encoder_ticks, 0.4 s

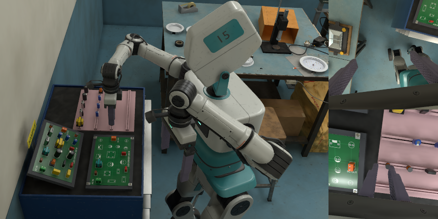R joints 98 61 -85 116 -81 98 78, 399 -267 51, 0 0 -100, -38 -93 -1, 25. L joints 151 44 -110 88 -47 115 -133, 364 258 322, 0 0 -100, 0 -100 0, 128. Torso joints 378. Base. Camera 763 950 1202, -34 -68 -65, -91 40 7
3160,2740,1078,3367,1121,3167,2939,25,3769,2546,793,3052,1517,3354,529,128,378,0,0,2048

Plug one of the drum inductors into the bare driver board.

3155,2762,1077,3373,1115,3169,2921,25,3769,2546,793,3053,1517,3354,529,128,378,0,0,2048
